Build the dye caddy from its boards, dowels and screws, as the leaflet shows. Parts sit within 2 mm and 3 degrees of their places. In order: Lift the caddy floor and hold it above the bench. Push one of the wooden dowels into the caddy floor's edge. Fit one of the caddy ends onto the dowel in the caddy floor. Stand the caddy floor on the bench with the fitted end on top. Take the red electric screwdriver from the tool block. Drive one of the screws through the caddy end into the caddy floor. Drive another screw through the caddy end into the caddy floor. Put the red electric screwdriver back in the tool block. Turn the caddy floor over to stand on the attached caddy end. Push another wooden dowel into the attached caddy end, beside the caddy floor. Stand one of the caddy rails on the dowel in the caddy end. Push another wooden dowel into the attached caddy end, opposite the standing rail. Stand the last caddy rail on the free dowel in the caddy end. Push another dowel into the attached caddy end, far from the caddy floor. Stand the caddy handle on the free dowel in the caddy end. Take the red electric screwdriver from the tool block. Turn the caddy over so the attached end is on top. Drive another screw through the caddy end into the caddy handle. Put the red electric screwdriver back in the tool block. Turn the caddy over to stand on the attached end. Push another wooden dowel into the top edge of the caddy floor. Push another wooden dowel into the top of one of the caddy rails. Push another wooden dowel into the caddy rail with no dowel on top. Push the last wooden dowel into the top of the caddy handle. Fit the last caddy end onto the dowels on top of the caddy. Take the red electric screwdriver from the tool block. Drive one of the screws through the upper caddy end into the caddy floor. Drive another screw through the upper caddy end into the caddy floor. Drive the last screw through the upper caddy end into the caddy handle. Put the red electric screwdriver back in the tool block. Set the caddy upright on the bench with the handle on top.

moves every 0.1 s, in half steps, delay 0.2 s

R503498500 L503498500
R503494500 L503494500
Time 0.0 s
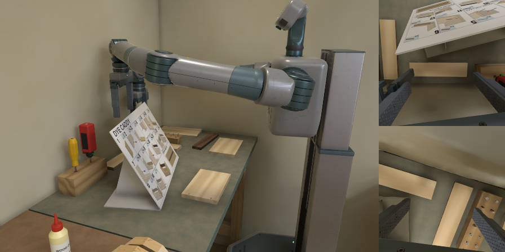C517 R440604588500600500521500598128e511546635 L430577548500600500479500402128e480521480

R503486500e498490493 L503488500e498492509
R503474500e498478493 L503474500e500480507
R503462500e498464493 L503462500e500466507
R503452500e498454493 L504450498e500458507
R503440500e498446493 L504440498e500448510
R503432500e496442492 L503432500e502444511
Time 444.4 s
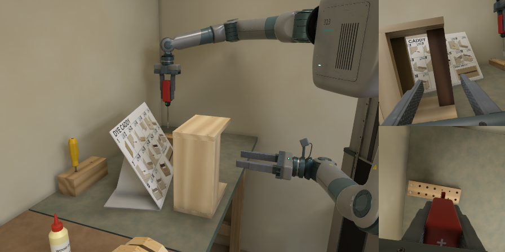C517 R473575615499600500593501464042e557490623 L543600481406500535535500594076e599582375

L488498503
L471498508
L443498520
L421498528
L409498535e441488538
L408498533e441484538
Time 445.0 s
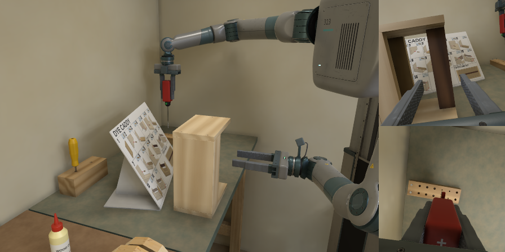C517 R473575615499600500593501464042e557490623 L539600483406500535535501594076e597582376

L421498528501500498500e448486533
L436496522e460488530
L454498515
L463496512
L470498510
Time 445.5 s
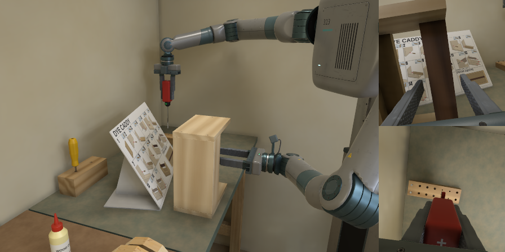C517 R473576615499600500593500464042e557490623 L520600490406500535535500594076e586579384

L476498509
hold
L494498501
hold
L502498497500500500460
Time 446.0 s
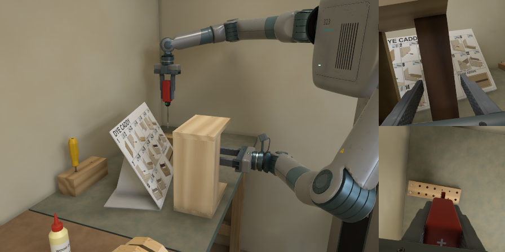C517 R473575615499600500593501464042e557490623 L513600492406500535535500594076e582578387

L502498497500500500460
L504498498500500500460
L503498500502500501460
L503498500500500503490
L503498500502500501490
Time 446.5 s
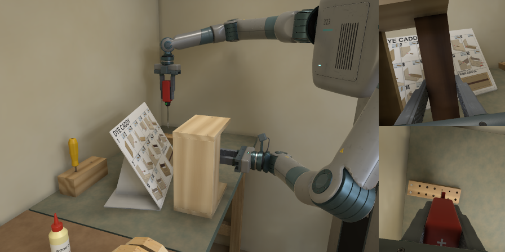C517 R473575615499600500593501464042e557490623 L512600492406500535535500594049e582578387

L503498500500500500490
hold
hold
hold
hold
